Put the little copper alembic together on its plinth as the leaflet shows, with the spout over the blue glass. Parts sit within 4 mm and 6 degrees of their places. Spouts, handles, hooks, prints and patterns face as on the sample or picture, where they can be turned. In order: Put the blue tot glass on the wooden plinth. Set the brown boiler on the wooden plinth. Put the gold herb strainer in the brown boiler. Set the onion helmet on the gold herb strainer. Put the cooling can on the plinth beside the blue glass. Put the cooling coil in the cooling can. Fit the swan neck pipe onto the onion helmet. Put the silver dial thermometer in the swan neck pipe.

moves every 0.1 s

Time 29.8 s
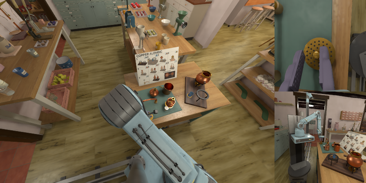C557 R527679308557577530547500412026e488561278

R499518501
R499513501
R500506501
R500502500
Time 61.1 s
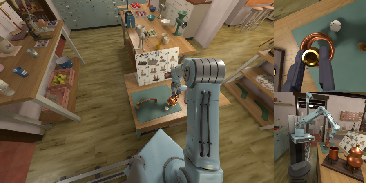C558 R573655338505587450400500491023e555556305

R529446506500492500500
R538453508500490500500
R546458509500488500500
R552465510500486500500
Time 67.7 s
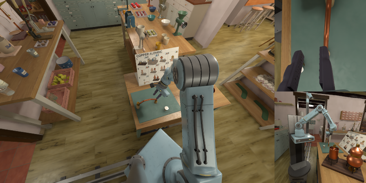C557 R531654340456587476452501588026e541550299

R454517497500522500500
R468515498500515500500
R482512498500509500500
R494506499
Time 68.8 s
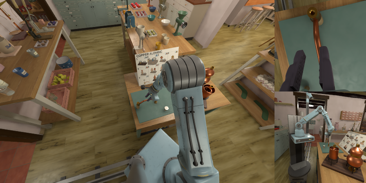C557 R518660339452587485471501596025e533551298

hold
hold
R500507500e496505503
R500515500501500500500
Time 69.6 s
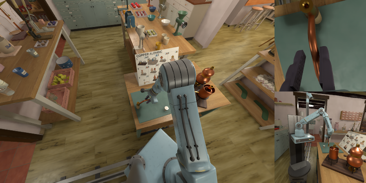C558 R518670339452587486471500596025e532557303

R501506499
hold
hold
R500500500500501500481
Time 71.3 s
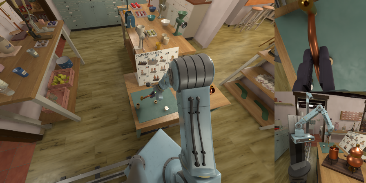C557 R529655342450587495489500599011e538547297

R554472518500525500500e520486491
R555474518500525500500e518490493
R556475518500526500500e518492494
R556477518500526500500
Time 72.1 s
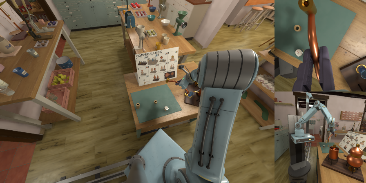C557 R578634357461587531562500578011e554542293

R558481518500527500500
R558482517501527499500e509509509
R559482517501527499500
R560482517500527500500
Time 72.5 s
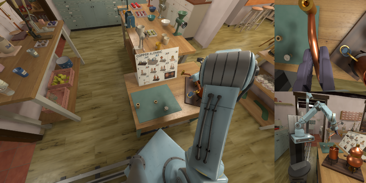C558 R604626365477587544588499547011e559545296

R561482517500527500500
R560484517501527499500
R560485517501527499500
R561486517500527499500
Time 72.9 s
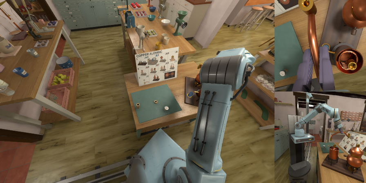C557 R630619372497586550600499508011e566553302

R559490516500526499500
R553495515501523499500e525534516
R538502510501517499500
R522508506500510500500
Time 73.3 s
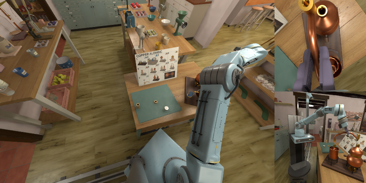C558 R652616378514586548597499475011e576566308

R510506503500505500500
hold
hold
hold
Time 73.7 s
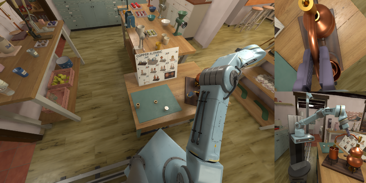C557 R655618378516586548595499470011e578569309

hold
R499502499
R499505499500500499500
R499505499
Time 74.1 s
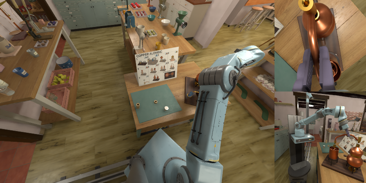C557 R655620378517586548595498470011e578569309

R499505499
R499505499500501500500
R500505500
R500505500
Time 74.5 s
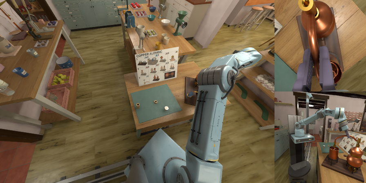C558 R654622378517586548595498470011e577570310

R500505500
R500505500
R500505500
R500505499
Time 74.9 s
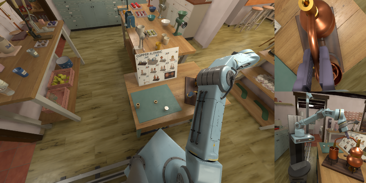C557 R654624378517586548595498470011e577571310

R500504500
R500503500
R500503500
hold
hold
R500500500
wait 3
R500500500500500500511
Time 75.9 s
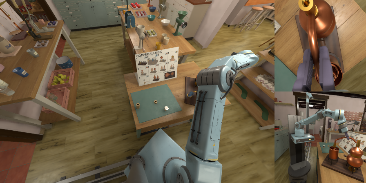C557 R654625378517586548595498470011e577571311

hold
hold
hold
R500498500
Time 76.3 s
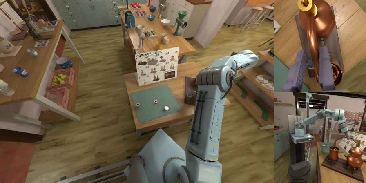C557 R654625378517586548595498470022e577571311

R501492500
R501481499
R497467497501498500500
R487466493501493500504
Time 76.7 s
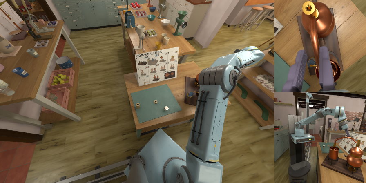C558 R654617377517586548596498471022e577567308

R470485485501486500500
R456508480502480500506
R451522477503478500500e477470484
R453530476502478500500
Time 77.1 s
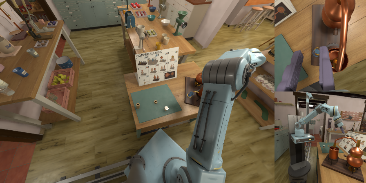C557 R638617370504584554600498496029e568554302

R454534478502478500500
R454535478502478501505
R455535477502478502500
R456535477501479502500
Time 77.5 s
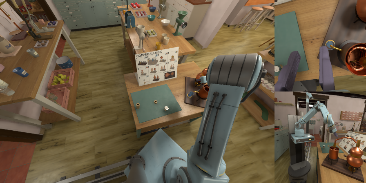C557 R618632360485582555596498529034e566547297

R455534477501479501500e500498499
R455534477502479502505e501502502
R455535477502479502500
R456535476501479502500
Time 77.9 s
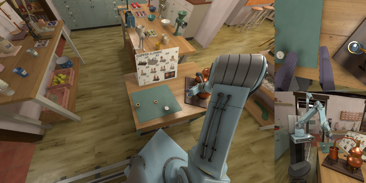C557 R599647350467580550582499557039e567547297

R455535476501478502503
R456535476501479502505
R457535476501479503500
R458535476501479503500
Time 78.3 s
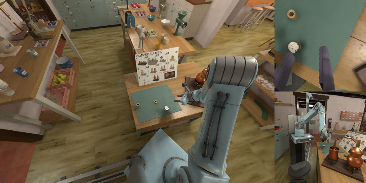C557 R579662340451578538560499580044e569552301

R461534478501481502500
R467531482501485501503e496521515
R478524488500490501500e496518513
R489516493499494501500e499513509
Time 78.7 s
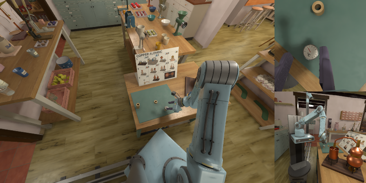C558 R565676332442577526540499591047e568561307

R496507497e500507504
hold
R500500500
hold
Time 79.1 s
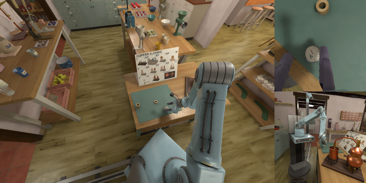C557 R564677332441577525538500592047e568562308

R500502500
R500508500
R501514500
R501518500
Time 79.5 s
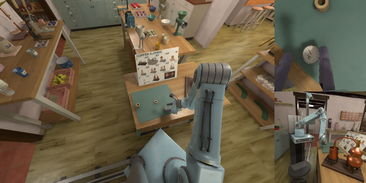C557 R564682332441577525538500592047e569565309

R500518499501500500500
R500515499
R500510499
hold
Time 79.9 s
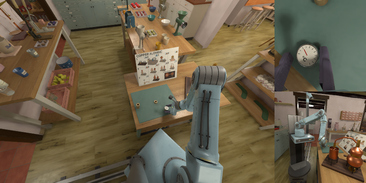C557 R564687331441576525538500592047e570571312

hold
R500500500500500500481
R500500500
hold
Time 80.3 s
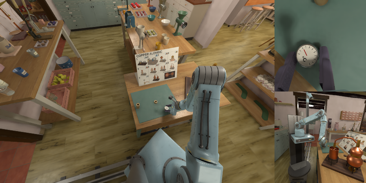C557 R564687331441576525538500592034e570571312

hold
hold
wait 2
R500500500500500500490
hold
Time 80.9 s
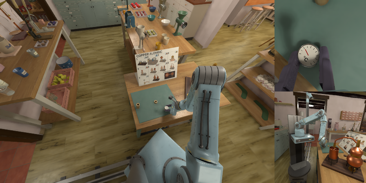C557 R564687331441576525538500592033e570571312

hold
hold
hold
R500490501
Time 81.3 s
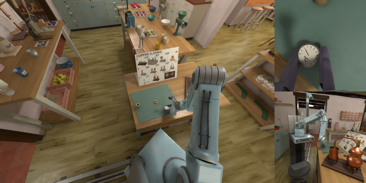C557 R564687331441576525538500592032e570571312

R501480502500499500500
R508474505500489500500
R516474509500477501500e505489493
R523475512500471501500e504497498
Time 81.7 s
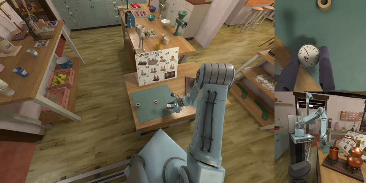C557 R568677333437576515522500597032e571564309

R525476513501468500500e506502500
R526477513501467500500
R527477512500466499500
R527477512500466499500
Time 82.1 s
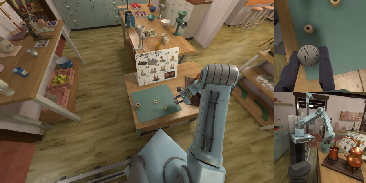C557 R578668338436576488481499598032e575566308

R527477514500465500500
R529478514500465500500
R529478514500465500500
R529478513500466500500
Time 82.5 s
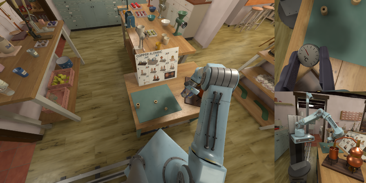C557 R590658344451577458434499575032e581572310

R530478514500466500500
R530478515500465500500
R529478516500465500500
R529479516500465500500
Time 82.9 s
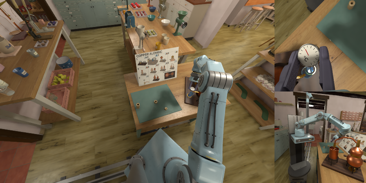C557 R605646351482577439404500527032e583580313

R530479516500465501500
R530479517500465501500
R530479518500465500500
R530479518500465500500
